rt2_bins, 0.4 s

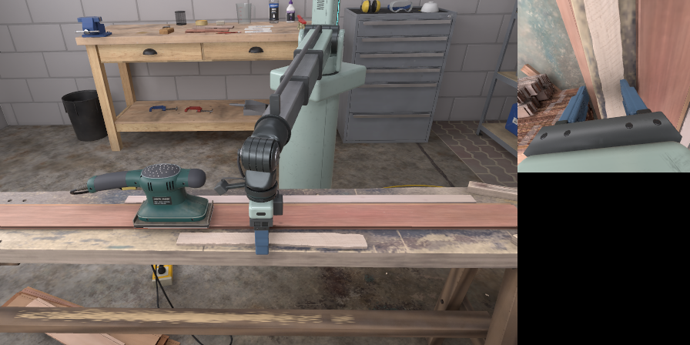R 538 -812 20, -1 1 -100, -71 70 1, 58. Camera 1009 -1249 561, -64 59 -50, 69 73 -2

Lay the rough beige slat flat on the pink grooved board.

0 123 133 136 128 128 128 98
